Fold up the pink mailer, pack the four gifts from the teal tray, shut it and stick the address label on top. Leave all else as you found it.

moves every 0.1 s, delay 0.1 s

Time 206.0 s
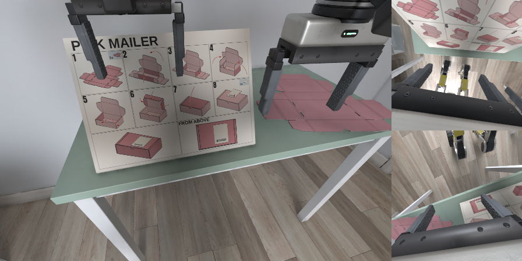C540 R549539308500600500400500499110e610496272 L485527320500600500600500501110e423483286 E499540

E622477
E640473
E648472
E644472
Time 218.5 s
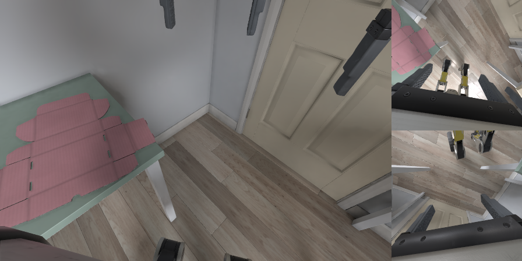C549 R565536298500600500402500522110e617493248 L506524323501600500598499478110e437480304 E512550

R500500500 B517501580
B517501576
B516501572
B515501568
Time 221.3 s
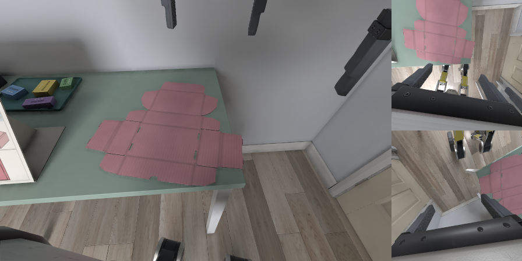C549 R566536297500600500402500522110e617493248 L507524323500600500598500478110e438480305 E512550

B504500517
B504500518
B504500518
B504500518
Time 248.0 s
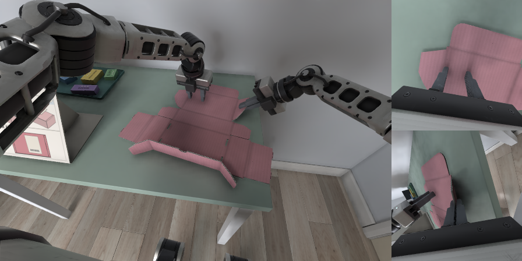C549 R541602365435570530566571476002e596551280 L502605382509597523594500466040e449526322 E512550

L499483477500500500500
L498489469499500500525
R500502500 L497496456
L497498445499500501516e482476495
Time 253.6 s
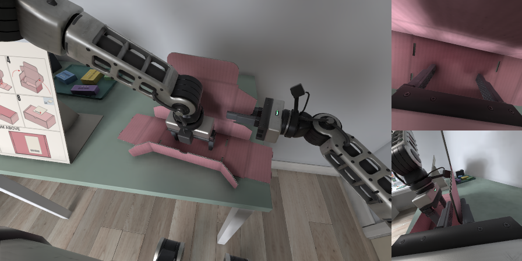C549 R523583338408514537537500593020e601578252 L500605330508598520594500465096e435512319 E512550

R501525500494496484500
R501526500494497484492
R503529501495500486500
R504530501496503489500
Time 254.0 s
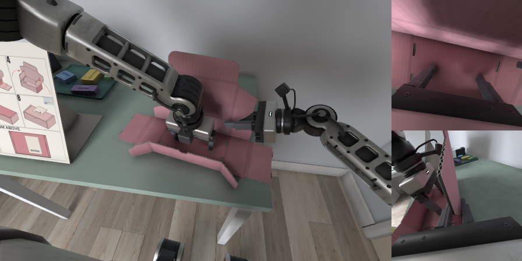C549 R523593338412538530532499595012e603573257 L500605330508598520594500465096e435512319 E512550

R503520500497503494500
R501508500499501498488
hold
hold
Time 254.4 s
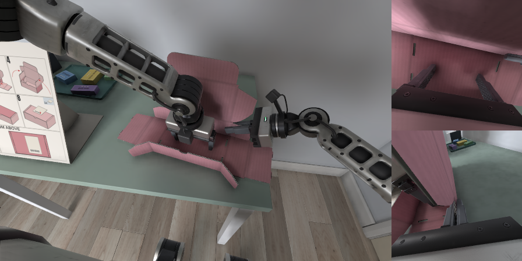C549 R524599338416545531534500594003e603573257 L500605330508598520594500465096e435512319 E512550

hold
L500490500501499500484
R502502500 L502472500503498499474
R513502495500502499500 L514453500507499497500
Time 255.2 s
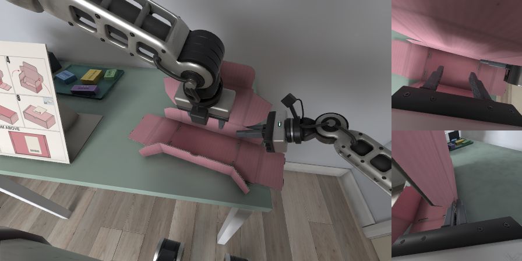C549 R536599333417545534538501593002e610570248 L513575329514592536593500464061e439495314 E512550

R532502486500503499500 L541463515508502497500
R532502487500502499500 L539480508505503498500
R530502488501502499500 L533494500502503499500
R519502492 L525505510
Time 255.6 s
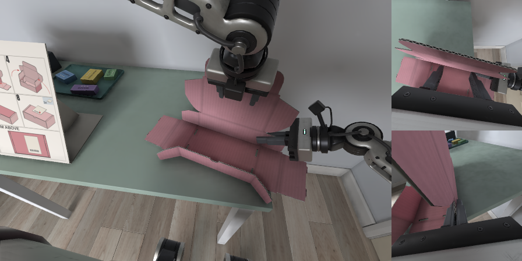C549 R549599327419545537542500591002e616567239 L529564332518588543592500461061e451492312 E512550

R508502497 L519511528
L516514539
R501502500 L512512535499499498484
R500502500501500499500 L491505508494490490500
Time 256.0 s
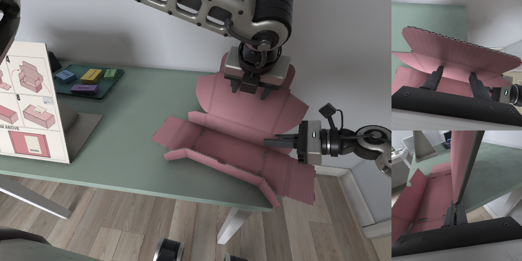C549 R550599326419545537542501591002e616566237 L536569344519589542592499461056e457499315 E512550

L468497480488479482476e452495500
L456494466484474479500e438493496
L456496464482473480494
L459501467478474483500
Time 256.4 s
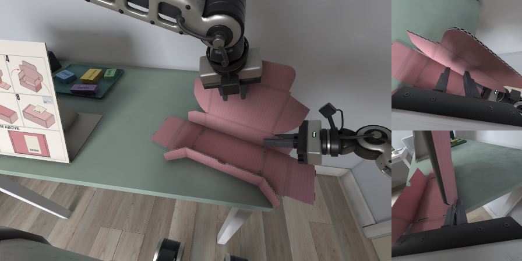C549 R550599326419545537542501591002e616566237 L520567334531590531595468497026e434498314 E512550

L461507470475474486496
L464512472473475489500
L465513473472476490496
L466513475471476491500
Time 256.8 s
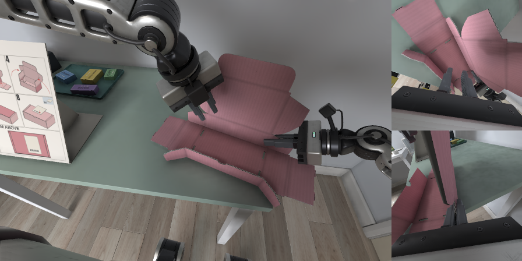C549 R550599326419545537542501591002e616566237 L505571322540591510580460544018e412506310 E512550

L466513476471476491496e456522477
L466516476471476491500e457523472
L465521476471477493500
L464532476472481496500
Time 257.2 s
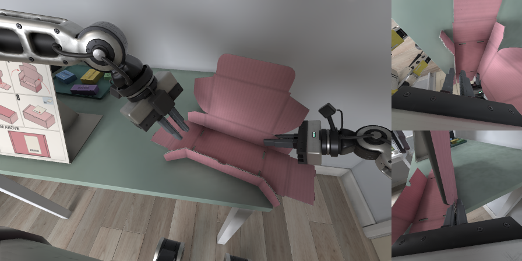C549 R550599326419545537542500591002e616566237 L490578312552585488553480582014e394517298 E512550

L466539478475485499500
L478528486485491500500
R501502500 L493510495495497500497
L500501500499500501497
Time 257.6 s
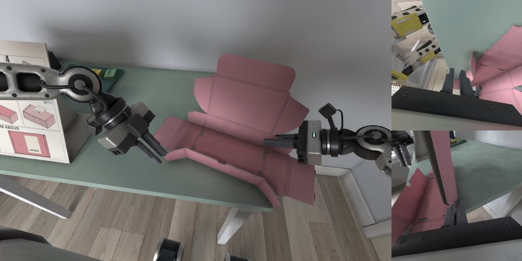C549 R550599326419545537542501591002e616566237 L480589306556579476539500592011e387524291 E512550

hold
hold
hold
L499519504499502496500
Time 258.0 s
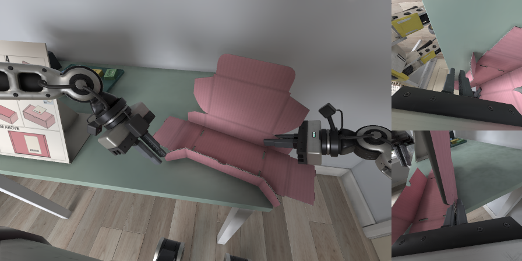C549 R550599326419545537542501591002e616566237 L480589306555580476540500592011e387524292 E512550

L498535508498503493500
L498531508497502494500
L500516507499501497504
L503506510500501498500
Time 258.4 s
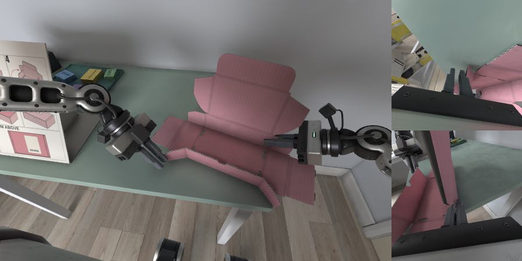C549 R550599326419545537542501591002e616566237 L480601309561574472543500590015e389529294 E512550

L506502514499501498509
L510500519499500498500e512499514
L514500521499500498522
L520500516499500498500
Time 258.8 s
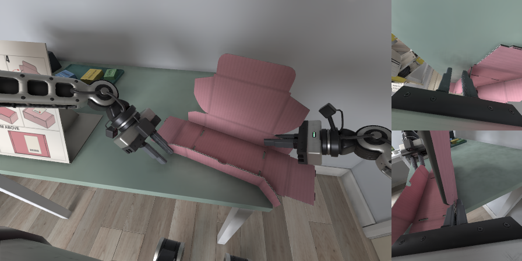C549 R551599326419545538542500591002e617566237 L483601317563572470543500590046e394530299 E512550

L525501509
L529500500499500499500
L531500494500500499465
L528500491
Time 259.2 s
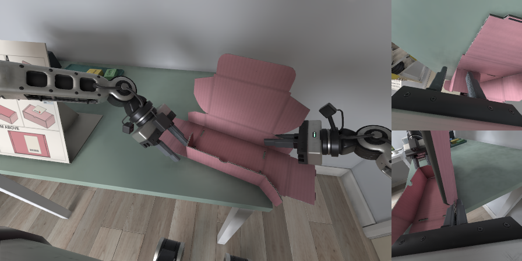C549 R551599326419545537542500591002e616566237 L495601317564571470543500590025e401531306 E512550

L523499490
L515499494
L506499499500499500523
L495499508500500501500
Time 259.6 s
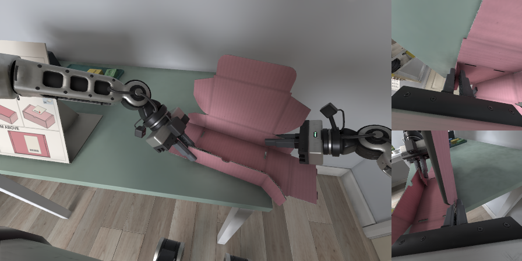C549 R551599326419545537542500591002e616566237 L501600315564571470543500590023e405531309 E512550

L486498514501500502516
L477494518503500505500
L473489519503500507490e490484494
L478485527501500503500e495489496
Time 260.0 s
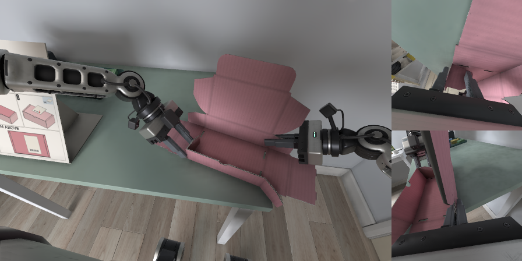C549 R551599326419545537542500591002e616566237 L493598322559576472543500590034e402527307 E512550

L488484537499500498484e502498502
L498485548498500495500e514505509
L506487555497500494496e527509518
L515493556497500494500
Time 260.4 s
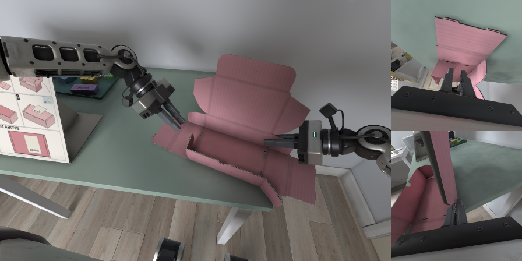C549 R551599326419545537542501591002e617566237 L491591341563572470543500590014e408528310 E512550

L521500552498500495500
L519505539499500497500
L513508524499500498500
L511515511
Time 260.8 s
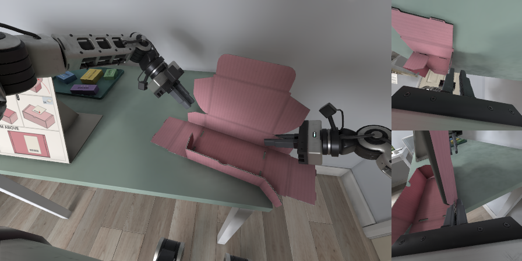C549 R551599326419545537542501591002e616566237 L498592358567567467544500590014e425535318 E512550

L511523502
L509523497
L505516496500499500500
L501508493499499498500
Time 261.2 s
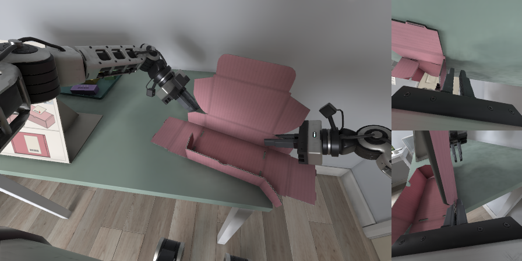C549 R551599326419545537542501591002e617566237 L502600358567567468543500590014e429540318 E512550

L497503488499500496517
L499501481497500493500
L504500476495500490522
L514500474494500488500e490511494
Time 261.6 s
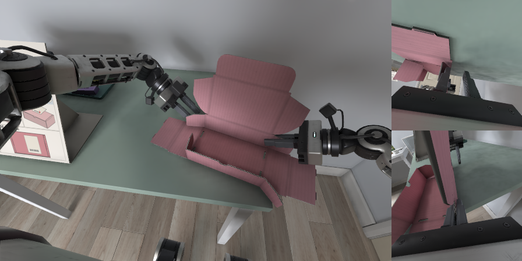C549 R551599326419545537542500591002e617566237 L502601350573558465543500590038e422543315 E512550

L524500477494500487473
L528500484494500487500
L526501492495500488500
L520500495496500492500
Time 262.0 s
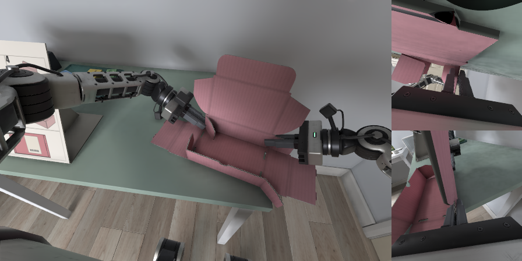C549 R551599326419545537542501591002e617566237 L512601343583540461543500590011e424550314 E512550

L508500499498500497523
L496499500501500502500
L487499500504500507528
L476495505507501511500
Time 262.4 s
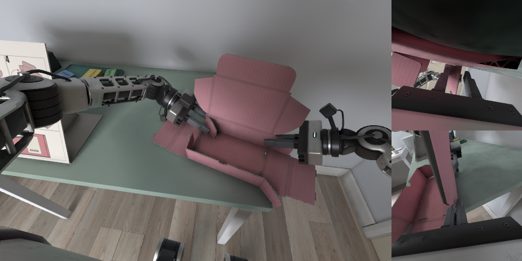C549 R551599326419545537542501591002e617566237 L512601342582542461543500590039e423549314 E512550

L466489511511503514500
L464485510518508515500
L469484505524515515500e485460500
L474487502527521515500
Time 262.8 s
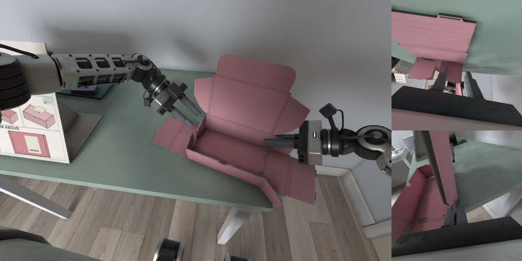C549 R551599326419545537542501591002e617566237 L498595346566567467555487583039e415535314 E512550

L477491502527525514507
L481497502524528511500
L484503503521531510507
L487507504519533509500
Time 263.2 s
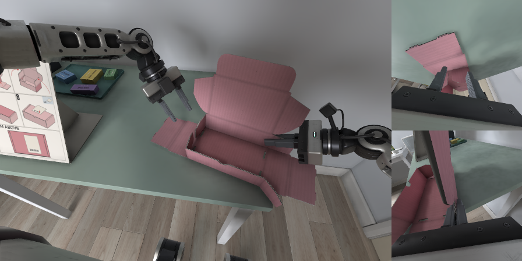C549 R551599326419545537542500591002e617566237 L489593347541588474585474546053e415525315 E512550

L488509504518533509509
L489509505517534509500e509491503
L490510506517534508508e510491504
L490510506517534508500
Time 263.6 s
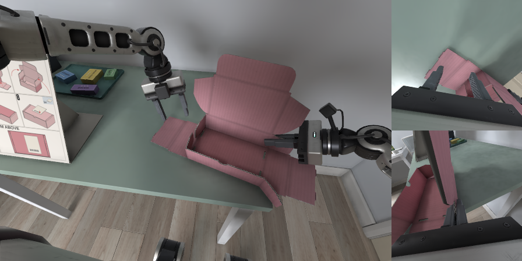C549 R551599326419545537542500591002e616566237 L484597349518597484598481492070e419523316 E512550

L490510506517533508500
L494506505512523506500
L498503502505510503500
hold
